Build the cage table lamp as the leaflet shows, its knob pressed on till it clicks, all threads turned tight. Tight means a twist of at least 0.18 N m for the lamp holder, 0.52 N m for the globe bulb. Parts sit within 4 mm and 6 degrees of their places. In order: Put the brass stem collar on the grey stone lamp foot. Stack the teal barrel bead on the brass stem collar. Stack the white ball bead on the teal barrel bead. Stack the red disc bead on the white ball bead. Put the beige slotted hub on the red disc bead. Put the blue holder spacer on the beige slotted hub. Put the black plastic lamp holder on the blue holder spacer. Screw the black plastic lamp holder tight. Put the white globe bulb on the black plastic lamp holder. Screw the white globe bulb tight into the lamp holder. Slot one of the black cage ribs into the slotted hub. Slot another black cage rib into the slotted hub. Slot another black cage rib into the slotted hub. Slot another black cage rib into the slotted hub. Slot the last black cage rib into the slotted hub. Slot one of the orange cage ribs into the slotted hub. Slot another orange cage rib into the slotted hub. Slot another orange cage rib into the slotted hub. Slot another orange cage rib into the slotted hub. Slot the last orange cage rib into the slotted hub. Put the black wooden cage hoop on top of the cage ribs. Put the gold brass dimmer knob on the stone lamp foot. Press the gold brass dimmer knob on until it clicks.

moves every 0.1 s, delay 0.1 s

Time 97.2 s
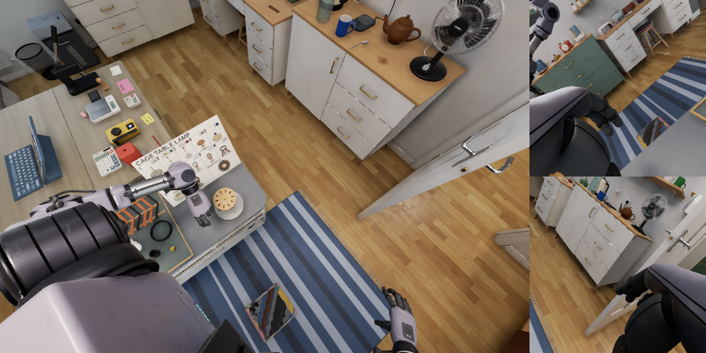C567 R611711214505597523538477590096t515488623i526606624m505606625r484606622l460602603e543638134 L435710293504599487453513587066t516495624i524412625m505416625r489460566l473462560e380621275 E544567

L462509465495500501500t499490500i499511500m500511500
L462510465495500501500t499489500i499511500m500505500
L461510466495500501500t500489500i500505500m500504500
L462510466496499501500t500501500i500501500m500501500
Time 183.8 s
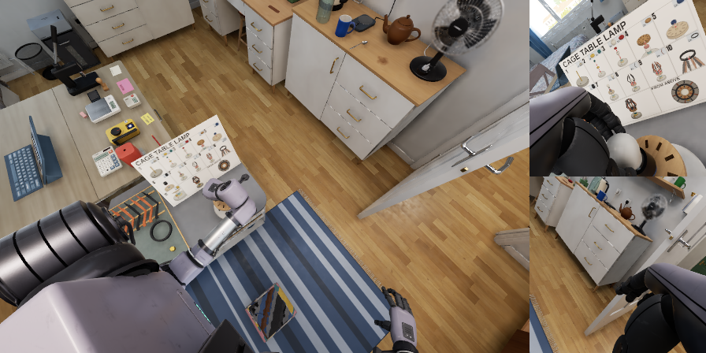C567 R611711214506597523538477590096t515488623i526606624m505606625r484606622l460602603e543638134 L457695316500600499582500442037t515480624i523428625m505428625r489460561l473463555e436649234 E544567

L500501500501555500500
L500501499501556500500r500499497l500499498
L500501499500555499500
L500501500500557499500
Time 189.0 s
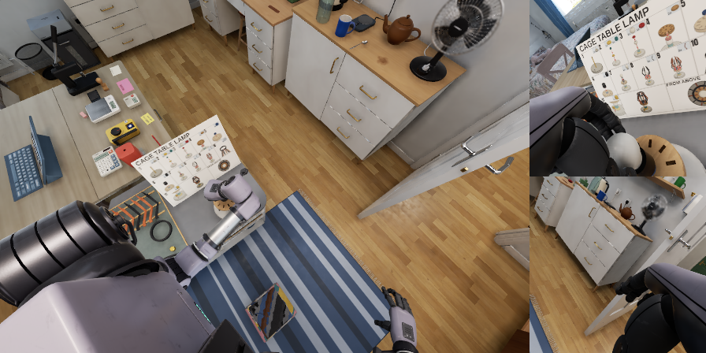C567 R611711214506597523538477590096t515488623i526606624m505606625r484606622l460602603e543638134 L458696316500600500595500468037t514479624i523427625m505428625r489460564l473462558e438651238 E544567

Lt505456481i498525492m500522491r500500497l500500498
L499500500500511500500l500500498
L498501500500525500500r500500497l500500498
L498501500500540500500r500499497l500500498
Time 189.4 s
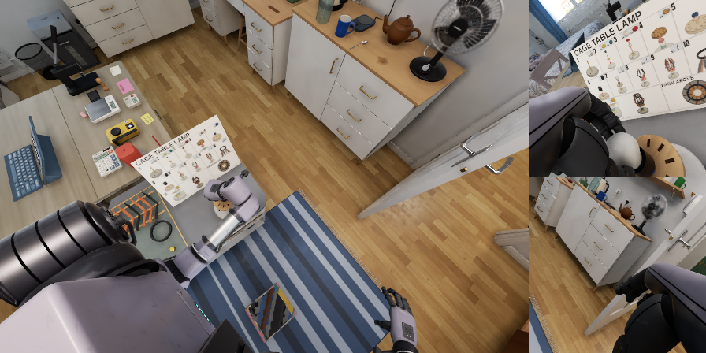C567 R611711214506597523538477590096t515488623i526606624m505606625r484606622l460602603e543638134 L458696316500600500591500458035t513478624i523428625m505428625r489460561l473462555e438650237 E544567

L499501500500551500500
L499501500500557500500t507456481i498524493r500499498l500499498
L499501500501559499500
L499501500501559499500r500499498l500499498
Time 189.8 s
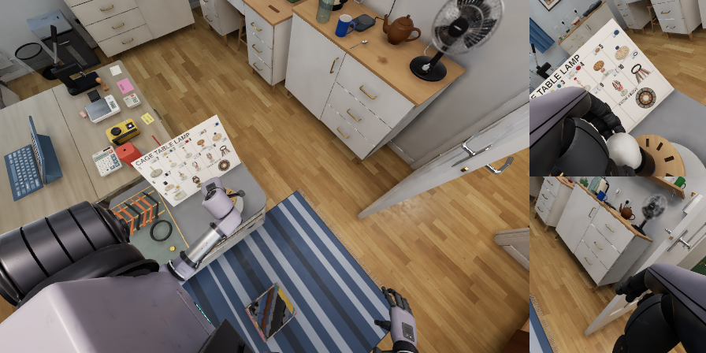C567 R611711214506597523538477590096t515488623i526606624m505606625r484606622l460602603e543638134 L458696316499600499539499408035t513478624i523428625m505428625r488459558l473462553e425645226 E544567

L499501500500559499500
L500501500500559499500
L500501500500558499500r500499499l500499499
L500501500500559499500
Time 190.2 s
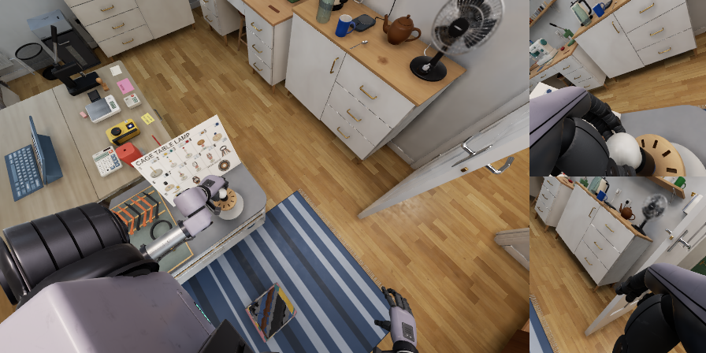C567 R611712214505597523538477590096t515488623i526606624m505606625r484606622l460602603e543638134 L458696315499600500454499411035t514478624i523428625m505428625r488458556l473461551e397636231 E544567

L500501499500556499500
L500501499500549499500
L500501500499541499500
L500501499499532499500
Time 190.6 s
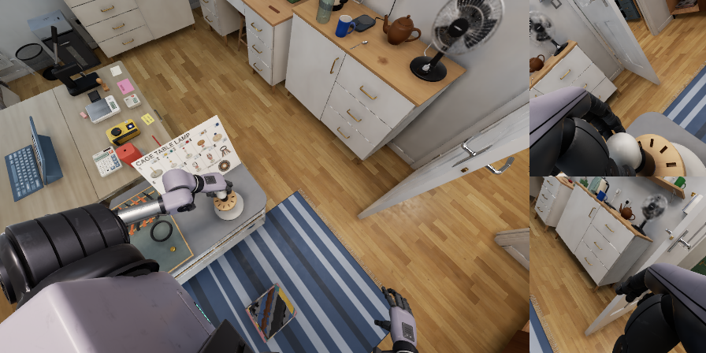C567 R611712214506597523538477590096t515488623i526606624m505606625r484606622l460602603e543638134 L457696315499600501405500468035t514478624i523428625m505428625r488457555l472460551e376620259 E544567

L500500499499527500500
L501500499499524500500
L501501499499523500500
L500501499499523500500
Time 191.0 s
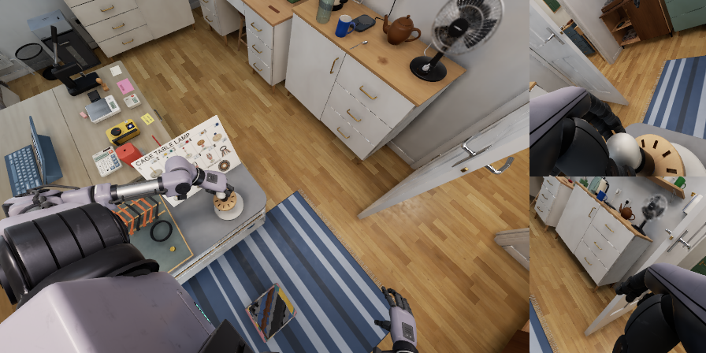C567 R611712214506597523538477590096t515488623i526606624m505606625r484606622l460602603e543638134 L457696315500600500400500507035t514478624i523428625m505428625r488457555l472460551e374613276 E544567

L500500499499524500500
L500501499500523500500
L500501499500523500500
L500500498499518500500
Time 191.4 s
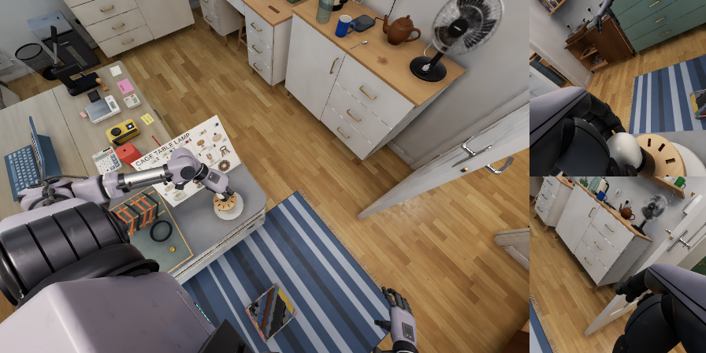C567 R611711214506597523538477590096t515488623i526606624m505606625r484606622l460602603e543638134 L458696315500600501408500540035t516478625i523428625m505429625r488457555l472460551e377614282 E544567

L500500499500496500500
hold
hold
hold
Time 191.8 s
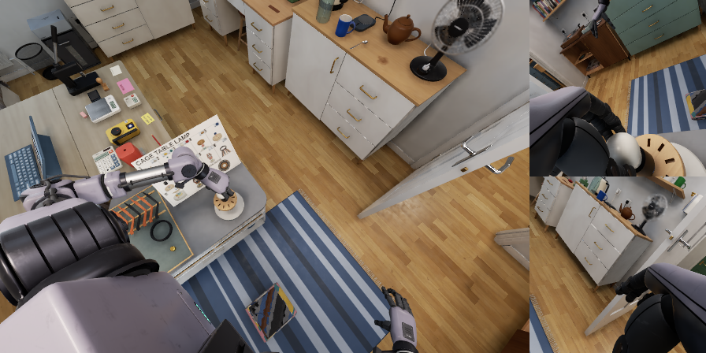C567 R611712214506597523538477590096t515488623i526606624m505606625r484606622l460602603e543638134 L458696315500600501409500541035t515478624i523428626m505428625r488457555l472460551e378615283 E544567

hold
L500501500500506500500
L500501501500512500500
L500501500500514500500
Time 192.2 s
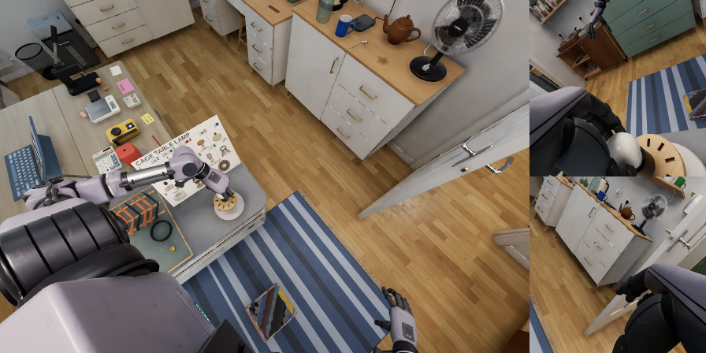C567 R611711214506597523538477590096t515488623i526606624m505606625r484606622l460602603e543638134 L458696315500600500411500546035t516478624i523427626m505429625r488457555l472460551e379616283 E544567

L499501500500514500500t502457481i498525492m500520492l500499500
L499501499500514501500
L499501499500514501500
L499501500500510500500t498457481
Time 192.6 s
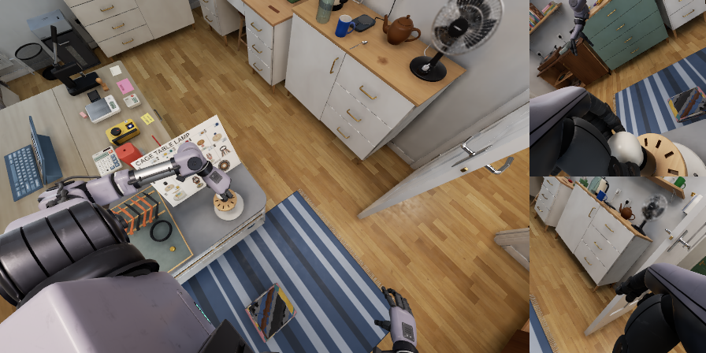C567 R611711214506597523538477590096t515488623i526606624m505606625r484606622l460602603e543638134 L458696315500600501422500562035t520478624i523427626m505430625r488457555l472459551e382620284 E544567

hold
hold
Lt495457481
hold
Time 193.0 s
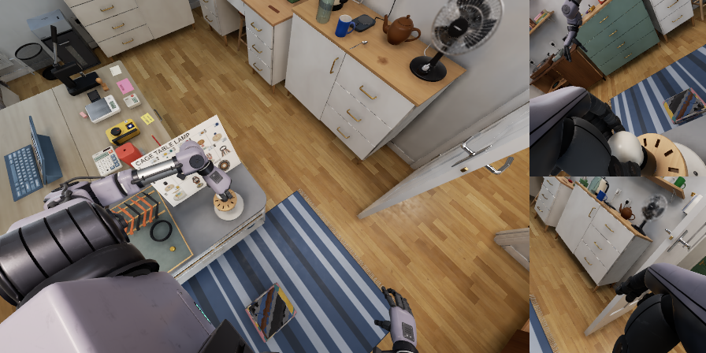C567 R611711214506597523538477590096t515488623i526606624m505606625r484606622l460602603e543638134 L458696316501600500425500566035t521478624i523427626m505430625r488457555l472459551e384622284 E544567

L499501500500505501500
L500501500500508501500
Lt495457481
hold
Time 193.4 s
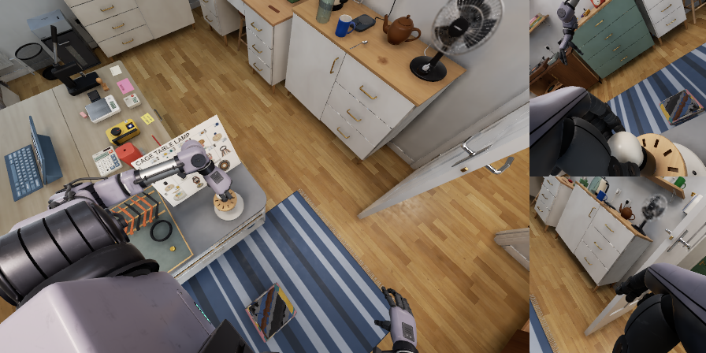C567 R611711214506597523538477590096t515488623i526606624m505606625r484606622l460602603e543638134 L458696315500600500428500570035t520478624i523427626m505430625r488457555l472459551e386623284 E544567

hold
L500500500500500500500t494457481
hold
hold
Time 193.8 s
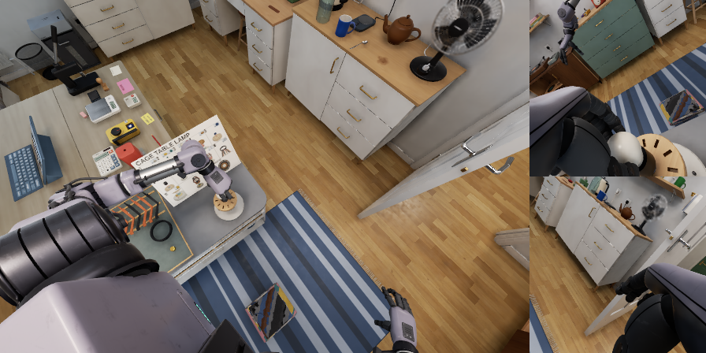C567 R611712214506597523538477590096t515488623i526606624m505606625r484606622l460602603e543638134 L458696315500600500427500568035t518478624i523427626m505429625r488457555l472459551e386623284 E544567

hold
Lt497473492i499516496m500512496
L500501500501504500500t499495499i500503499m500502499
Lt505501500i500499500m500499500
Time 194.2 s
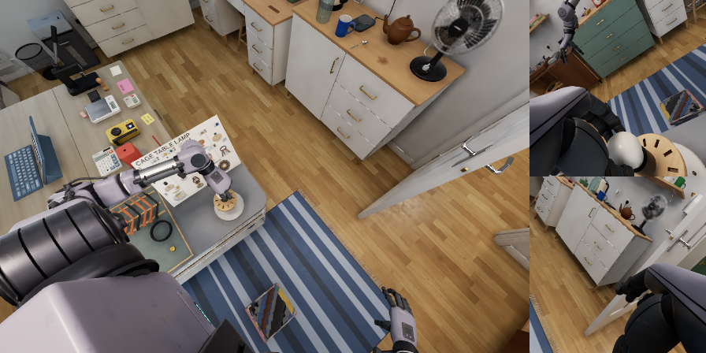C567 R611711214506597523538477590096t515488623i526606624m505606625r484606622l460602603e543638134 L458696315500600500427500569034t513477624i523426626m505429625r488457555l472459551e385623284 E544567

L500502500500503500500t504501500
Lt502501500m500499500
L499501499i500499500m500499500
Lt501504500i500497500m500496500
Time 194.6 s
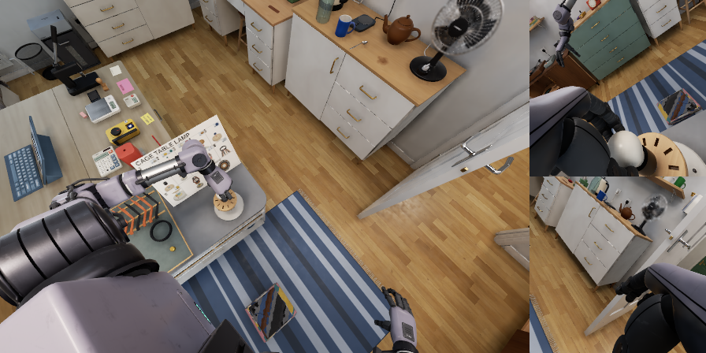C567 R611711214506597523538477590096t515488623i526606624m505606625r484606622l460602603e543638134 L458696316500600501430499571040t517480624i523424626m505427625r488457555l472459551e386624284 E544567

Lt500508500i501493500m500492500r500502504l500502503
Lt499510500i501491500m500488500r500503506l500501504
Lt498505500i500495500m500493500r500502508l500501504
Li500499500m500498500l500501505
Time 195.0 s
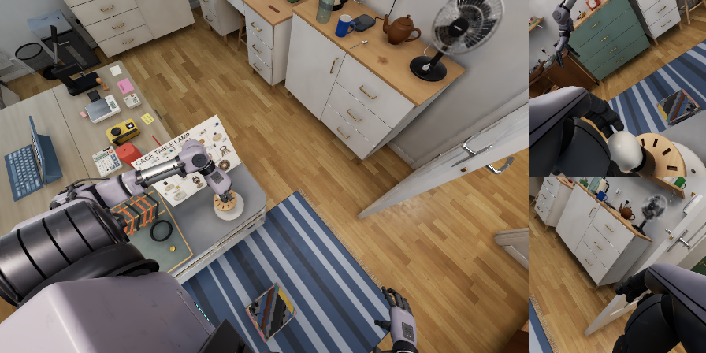C567 R611711214506597523538477590096t515488623i526606624m505606625r484606622l460602603e543638134 L458696315500600501430499571057t517488624i524416626m505417625r489460560l472461554e386624283 E544567

Lt499499500i500503500m500502500r500500504
Lr500500503l500501504
Ll500501502
L500501500m500501500
hold
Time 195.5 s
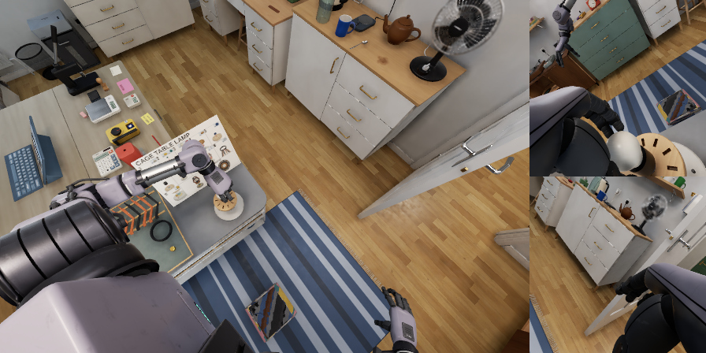C567 R611711214506597523538477590096t515488623i526606624m505606625r484606622l460602603e543638134 L458696315500600501430499571055t516488624i524419626m505418625r489460566l473462559e386624283 E544567

L500499500
L500497500
L500493500
L500486500
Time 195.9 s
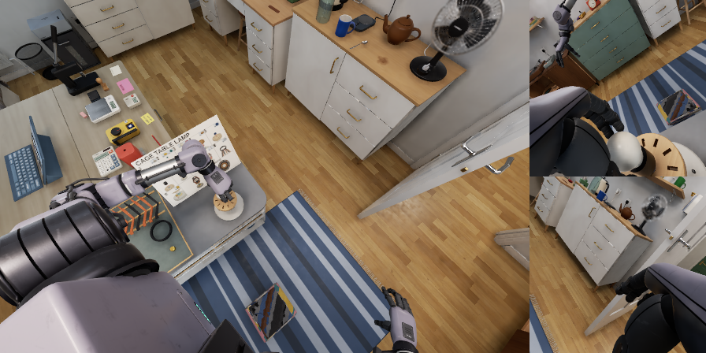C567 R611711214506597523538477590096t515488623i526606624m505606625r484606622l460602603e543638134 L458696315500600501430499571055t516488624i524419626m505419625r489460566l473463559e386624284 E544567

L500481501
L500483500
L500487500
L500493500
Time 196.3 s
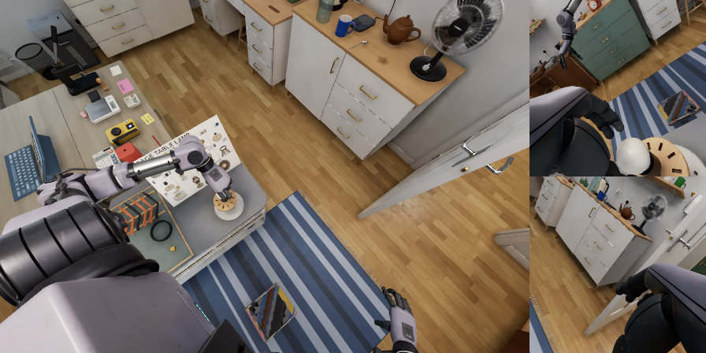C567 R611711214506597523538477590096t515488623i526606624m505606625r484606622l460602603e543638134 L458689315500600501430499571055t516488624i524419626m505419625r489460566l473463559e382616289 E544567

hold
hold
hold
Lt499501500i500498500m500503499
Lt499508501i501491501m500516492
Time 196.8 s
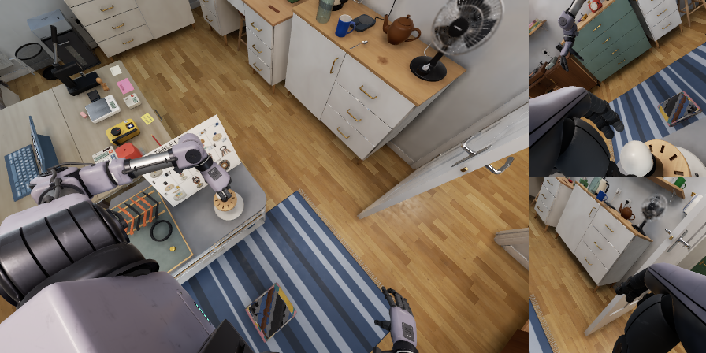C567 R611711214506597523538477590096t515488623i526606624m505606625r484606622l460602603e543638134 L458688315500600501430499571055t516488624i524419626m505419625r489460566l473463559e381614290 E544567

Lt500516500i502482500m500531475
Lt500521499i502480499m500533459
Lt500516498i501486498m500520463
Lt500509498m500507478
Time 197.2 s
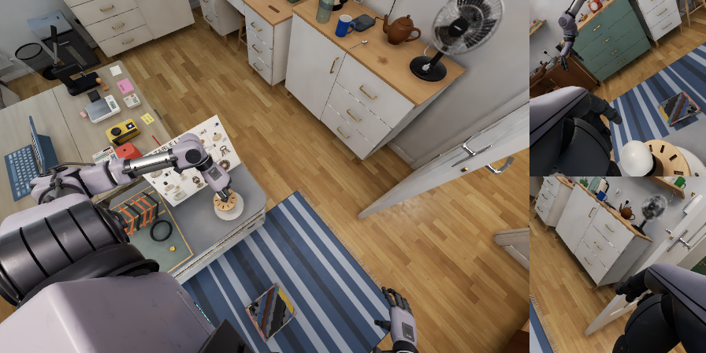C567 R611711214506597523538477590096t515488623i526606624m505606625r484606622l460602603e543638134 L458688315500600501430499571063t515503625i525401626m505450600r489460566l473463559e381614290 E544567

Lm500502492
Lm500500494
hold
hold
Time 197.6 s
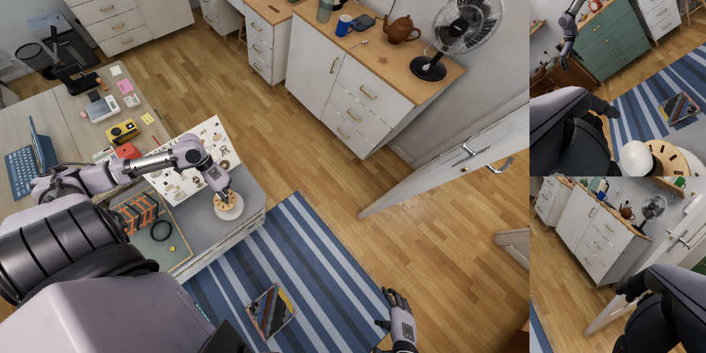C567 R611711214506597523538477590096t515488623i526606624m505606625r484606622l460602603e543638134 L458688315500600501430499571071t515512623i526395625m505457577r489460566l473463559e381614290 E544567

Rr501484501l501495502
Rr504456492l506472506
Rr505438465l512443490
Rr503452448l511442461
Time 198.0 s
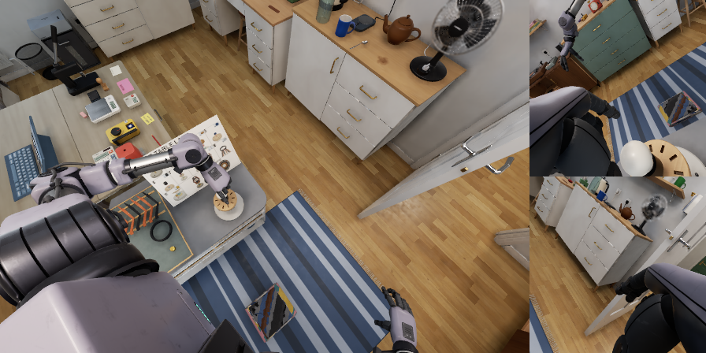C567 R611711214506597523538477590096t515488623i526606624m505606625r486587622l462593607e543638134 L458688315500600501430499571072t515512623i526395625m505456574r489460566l473463559e381614290 E544567

Rr501478457l506467454
Rl501493469
Rr500500492l499502488
Rt500501500i500499500m500499500r500501496l500500495 Lt500494501i500501500
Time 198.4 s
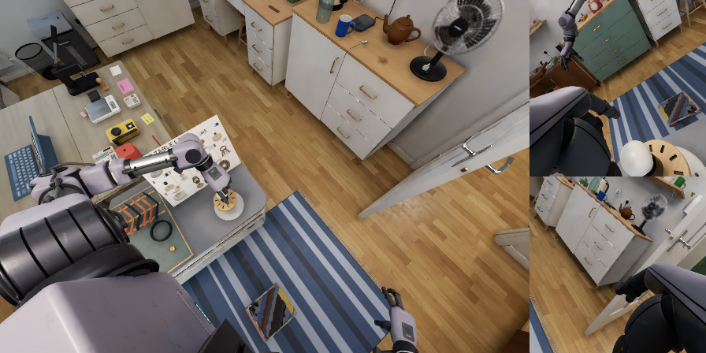C567 R611711214506597523538477590096t515488623i526606624m505606625r489539570l473537564e543638134 L458688315500600501430499571072t515512623i526395625m505456574r489460566l473463559e381614290 E544567

Rt500504501i500496501m500495500 Lt500490501i499504501
Rt500507501i499493501m500492500 Lt500488501i499507501
R500499500t500509501i499491501m500490500 Lt500489501i499509501
Rt500511500i499490500m500490500 Lt500489500i499510500
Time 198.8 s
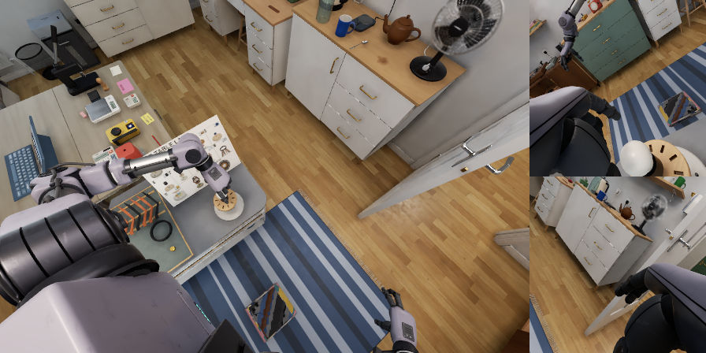C567 R611711214506597523538477590095t515492624i525601625m505602625r489540566l473537559e543638134 L458688315500600501430499571060t515503624i525399626m505456574r489460566l473463559e381614290 E544567

Rt500511500i499490500m500489500 Lt500489500i499510500
Rt500511500i499490500m500489500 Lt500489500i499510500
Rt500511500i499490500m500489500 L500499500t500489500i499511500
Rt500511500i499489500m500489500 Lt500489500i499511500
